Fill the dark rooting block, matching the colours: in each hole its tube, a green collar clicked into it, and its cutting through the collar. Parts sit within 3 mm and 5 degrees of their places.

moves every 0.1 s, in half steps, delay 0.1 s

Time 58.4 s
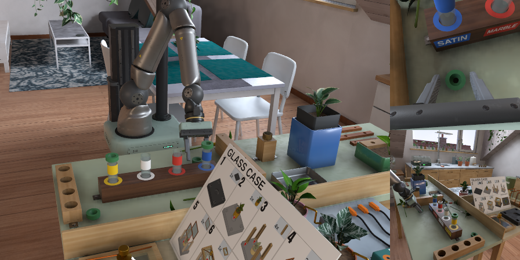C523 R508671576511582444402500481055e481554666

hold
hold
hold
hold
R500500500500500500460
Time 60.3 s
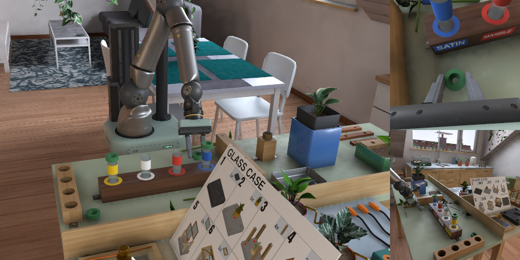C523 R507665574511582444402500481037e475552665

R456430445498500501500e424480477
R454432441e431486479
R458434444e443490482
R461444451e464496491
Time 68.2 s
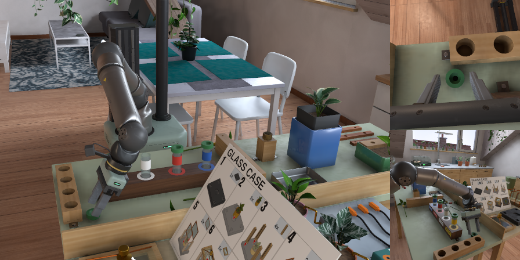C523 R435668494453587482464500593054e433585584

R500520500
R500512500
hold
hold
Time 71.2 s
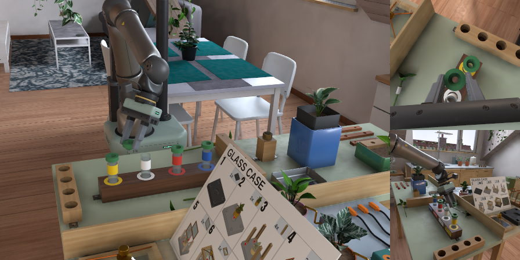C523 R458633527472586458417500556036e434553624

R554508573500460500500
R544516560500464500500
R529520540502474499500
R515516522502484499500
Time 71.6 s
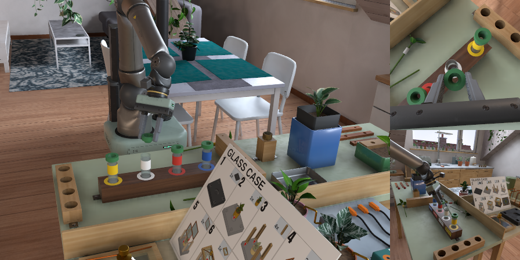C523 R469636542485586452404499529036e441548643

R507510508
R501504502
hold
hold
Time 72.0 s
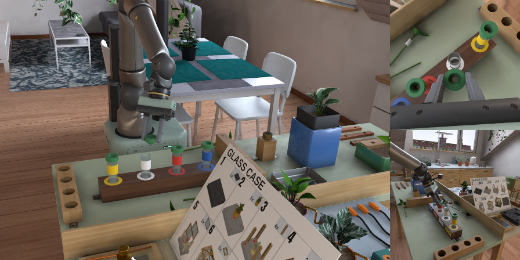C523 R470638544487587452403499525036e443547645

R497504482
R492508464
R487512451
R487510451
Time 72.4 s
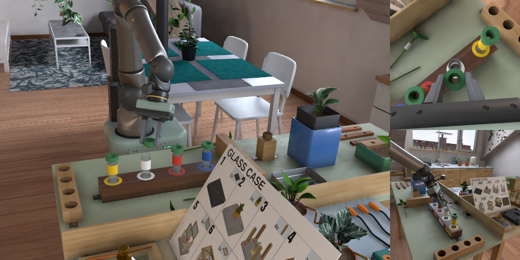C523 R469639539487587452403499525036e440548640

R490516465
R496520484
R500520496
R499520498e490504487
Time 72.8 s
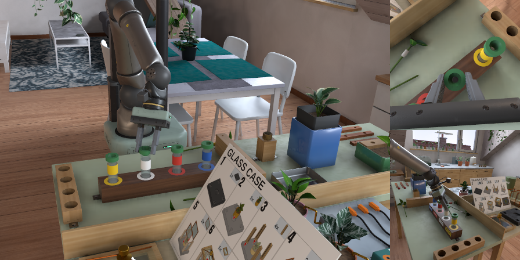C523 R467643532487587452403499525036e436551631

R499520498
R498522501
R499528498502498499500
R497532499
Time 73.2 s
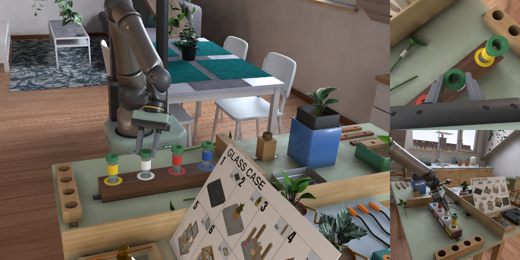C523 R468645532487586450403500524037e435551629

R497530499
hold
hold
R498512501
R498502501
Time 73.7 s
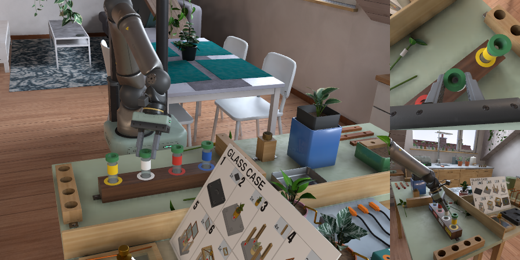C523 R468646532488586450403500523035e435551629

R499496503
R499490503
R502490504
R501494502
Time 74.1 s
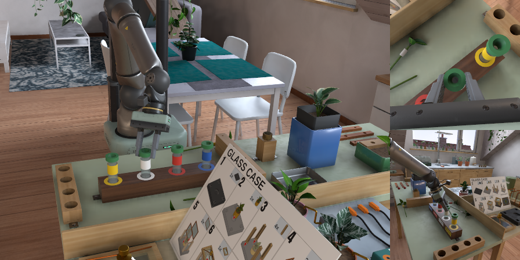C523 R467645532488586451403500524035e435551630

hold
hold
R498506501
R499512503500502500519
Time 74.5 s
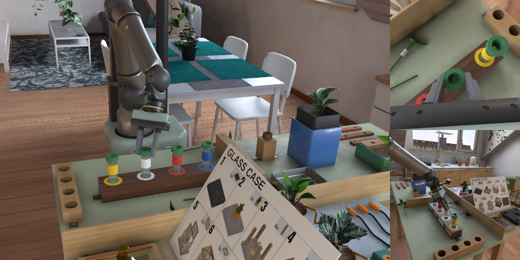C523 R467644532488587451403500524035e435551630

hold
hold
hold
hold
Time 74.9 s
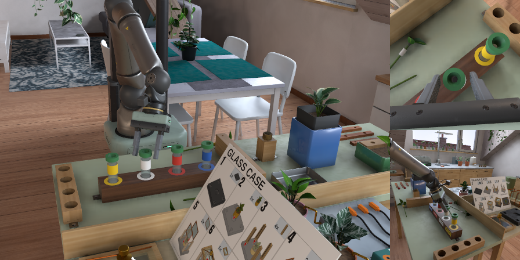C523 R467646532488586451403500525054e435551630

hold
hold
hold
hold
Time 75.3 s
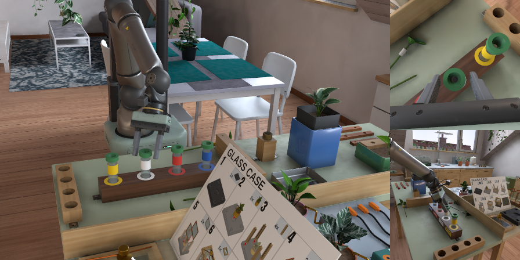C523 R467646532488587451403500525054e435551629

hold
hold
R502482506
R504464516
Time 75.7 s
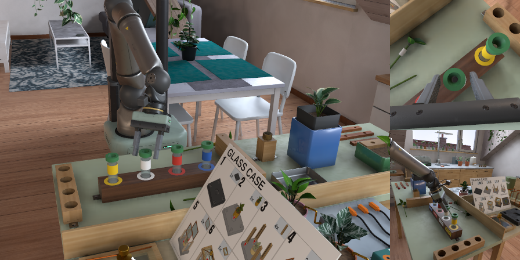C523 R467646532488587451403500525054e435551629

R509454522502504499500
R512456525501510497500
R528468542498516496500
R544478564498524496465
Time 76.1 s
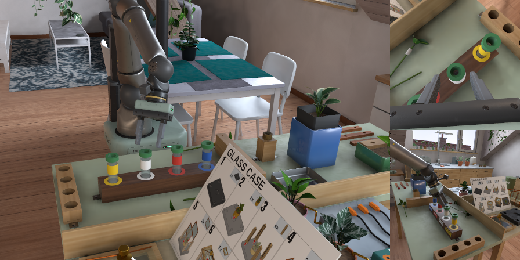C523 R469637537487587452404501528054e438549638

R556488579500528496500
R560496583500528494500
R561500585498528494500
R563500586498530494500
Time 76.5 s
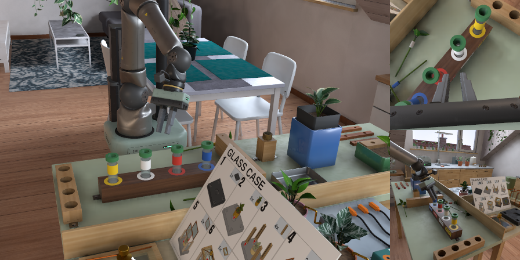C523 R481634553481587454412505546019e446547649

R562500587500530494500
R562500587500528494500
R563500586500528494500
R563502586500530494500
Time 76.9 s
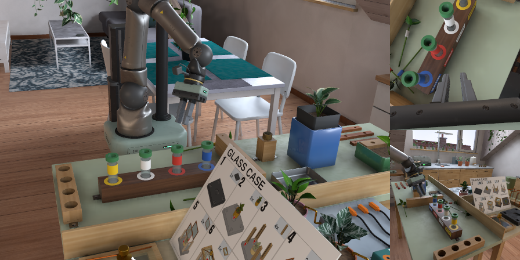C523 R495633573475587458424510565019e450546655

R563504586500530494500e494504444
R563506586500530496500e497508424
R560518583500530494500e511516411
R559538580500528494500e531522412
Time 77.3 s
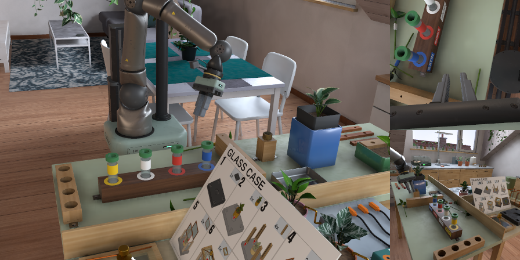C523 R509634592470588463442513580019e450547645

R551558568500528494500
R543574558500524496500
R531578544500520496500
R521570530500514496500
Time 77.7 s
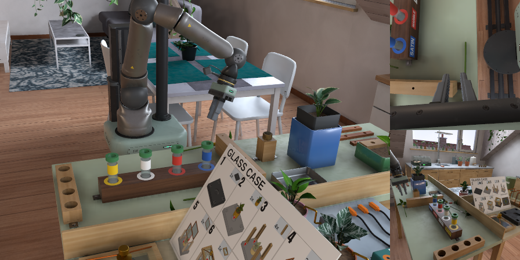C523 R520646608466589469459516590019e459553627

R511552517501510497500
R506534510
R502514504499502498500
R500504500
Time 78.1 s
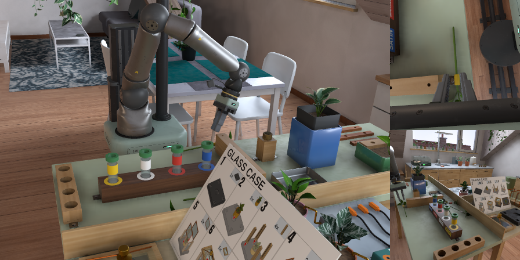C523 R524658613465589472467517593019e467558620

R500500500
hold
R502502499
R504518498
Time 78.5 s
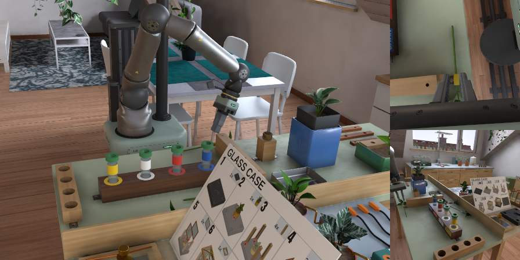C523 R524658613465589471468517593019e468558620

R506536498
R505546496e524526469
R507548495
R507540495
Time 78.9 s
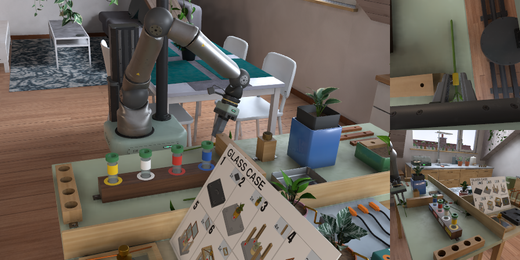C523 R524665612465589471468517593019e471562616

R503528497
R501514497
hold
hold
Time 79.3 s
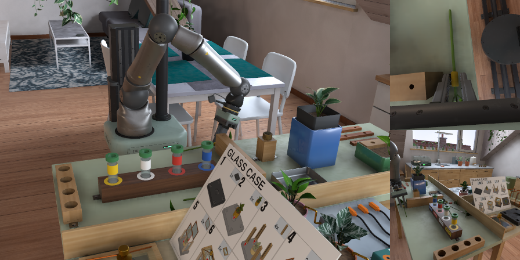C523 R525672611465589471468517593019e475565613

R500500500500500500492
hold
hold
hold
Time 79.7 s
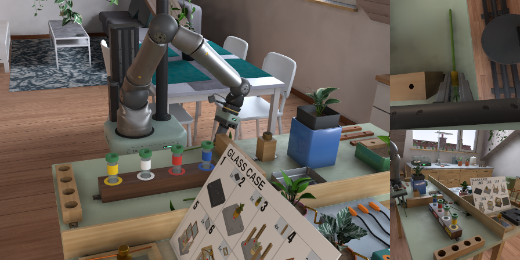C523 R526672611466589471468517593012e475565613

R497480503
R496456506
R496430506
R498412505
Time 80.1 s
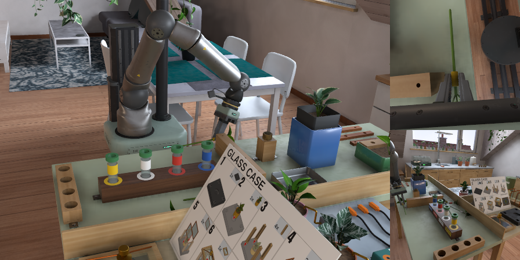C523 R525665612466589471468517593012e472563615

R497398503e455466544
R498396501
R499396498
R502394499
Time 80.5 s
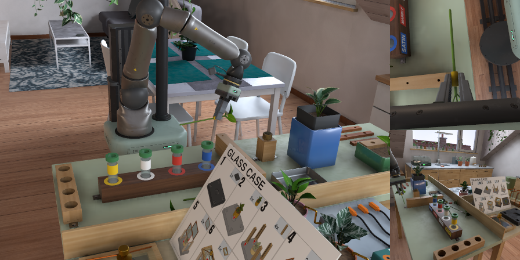C523 R524643613466590471467517593012e463555626

R502394499
R500394500
R499394498e484490530
R498396494500502500500
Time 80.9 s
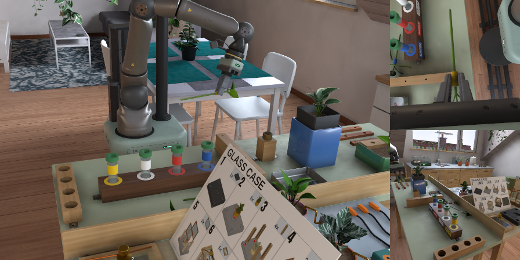C523 R525619613466590471467517593012e457550637

R489404485498508494500
R476416473493514488500
R459444452487520479500
R446470436482528473500e485494638
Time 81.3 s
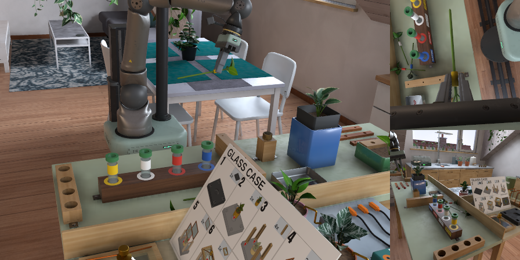C523 R521599608470591471476522594012e452547648

R438486428480534467500
R433494421479534463500
R430498418477536464500
R430498418479536463500
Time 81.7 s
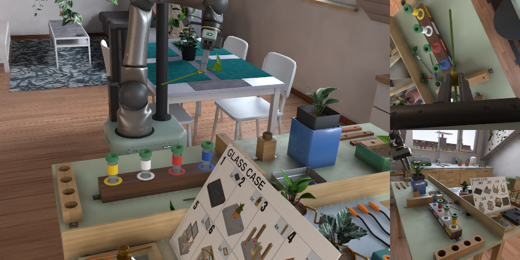C523 R507596592486592462508539592012e450548675

R430500418479536463500
R431498420479536463500
R431498420479536463500
R428498419479534463500e507502508
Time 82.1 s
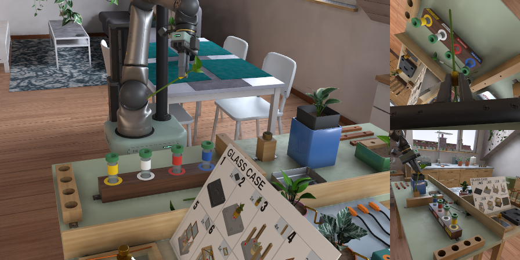C523 R491596574499587450545545577012e450549683

R428498419479534463500
R430498418477536464500
R430498418479536463500
R429496421479536463500
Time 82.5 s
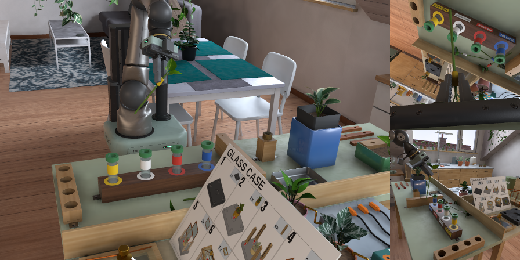C523 R475595556507576435575539553012e451549682

R426496420479536463500
R426496420479536463500
R428500419479534463500
R430504423479534465500
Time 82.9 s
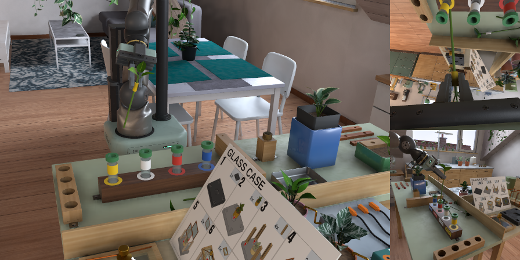C523 R458594538507562422595521525012e450547675

R437516435482530471500
R451528449486522477500
R471530466492512486500
R486526482495506493500
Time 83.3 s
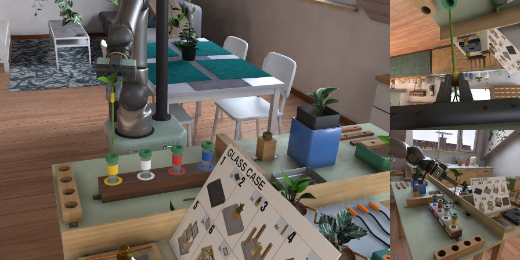C523 R445598524502552414600502503012e447546663

R496516495
hold
hold
hold
R501514497
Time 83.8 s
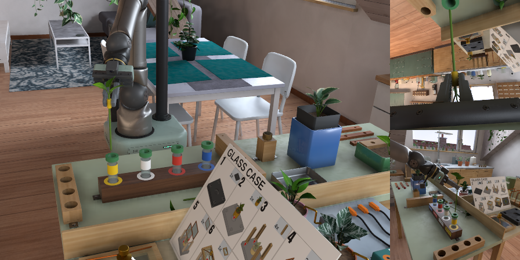C523 R444601523501550414600500502012e445546661

R501526497
R499530498
R501526502
R500528500
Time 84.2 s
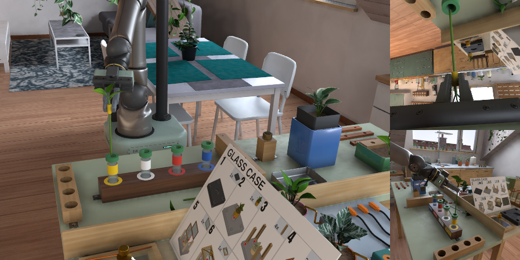C523 R444606523501550414600500502012e444546659

R500528500
R500526500
R500524500
R500524500
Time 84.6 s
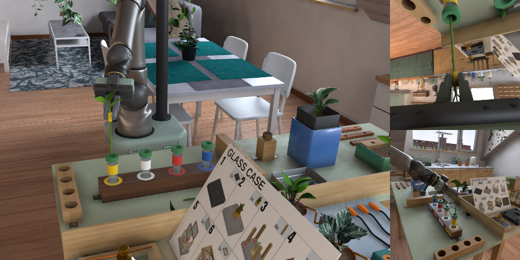C523 R444612523501550414600500502012e443546656

R500522500499500498500e487500490
R500524500e487500488
R500542500
R500564500
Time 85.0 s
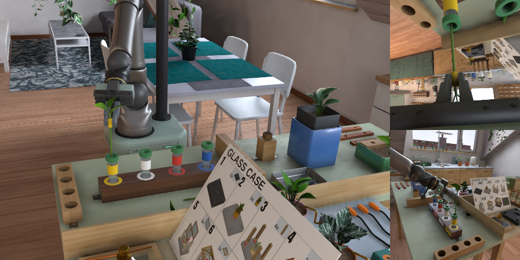C523 R444616523501550414600500502012e441546654

R502566499
R500560500
R500548500
R500532500
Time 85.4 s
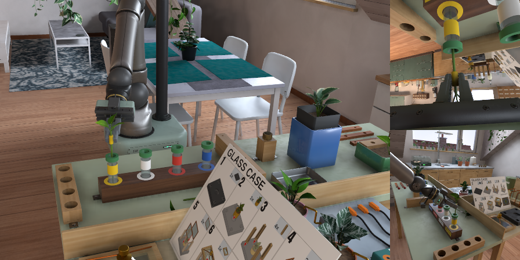C523 R445630523501550414600500502012e444547646

R501516502
hold
hold
R497500499
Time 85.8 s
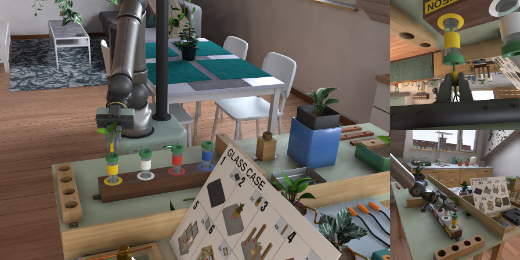C523 R445634523501550414600500501012e446547643

R497500499500500500518
hold
hold
R498500501
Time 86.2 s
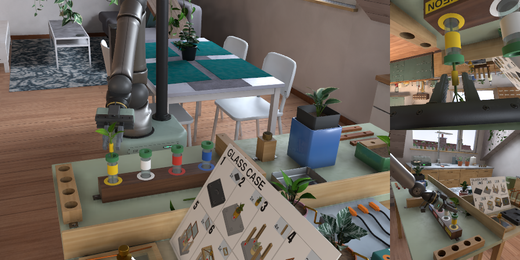C523 R444634523501550414600500502030e446547643

hold
R500500500
hold
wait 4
Re491500499
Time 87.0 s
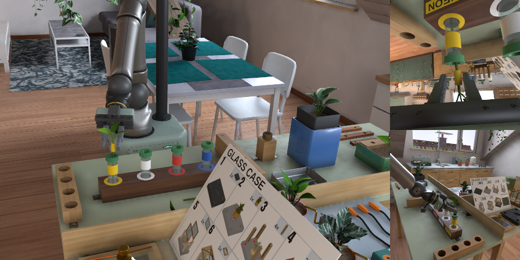C523 R444634523501550414600500501030e446547643

hold
hold
Re492500501
hold
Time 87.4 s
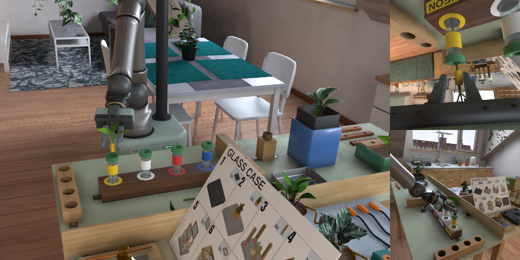C523 R444634523501550414600500501030e445547643

hold
Re489500500
hold
hold
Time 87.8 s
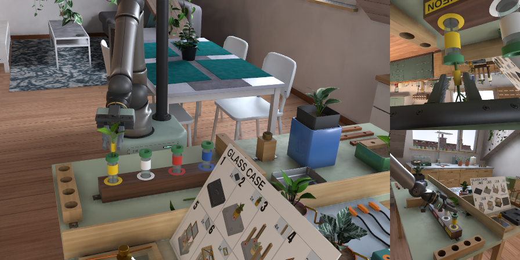C523 R445635523502550414600500502030e443547643

Re491500499
R500498511
R495492530
R502478553
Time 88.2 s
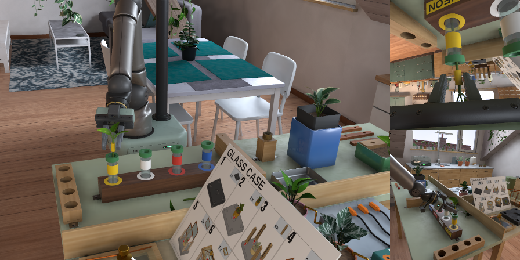C523 R444634524501550414600500501030e441547644

R500462574
R500444578
R500426569
R502422553504502498500
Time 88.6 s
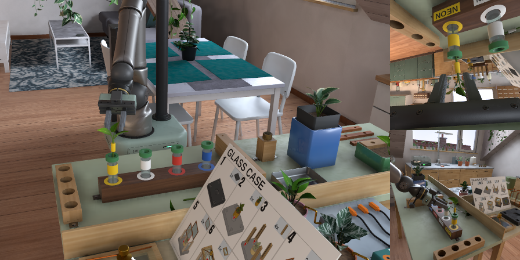C523 R444626538501550413600500502030e445546664

R509428537509506496500
R523446510516514491500e505506528
R542470481525522488500
R555492454533528485500
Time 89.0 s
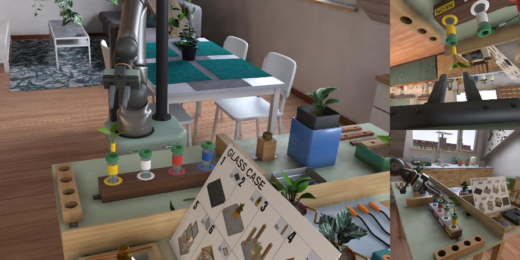C523 R447611546499556417600496496030e444548680

R563504437537534480500
R569508431540538477500
R573510429540538477500
R575508430541538479500
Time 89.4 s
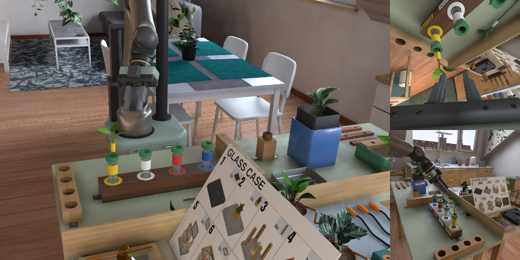C523 R460610534489577437594487469030e446546657

R576506432541538479500
R572506434538536478500
R569504437537534479500
R563508444534530482500
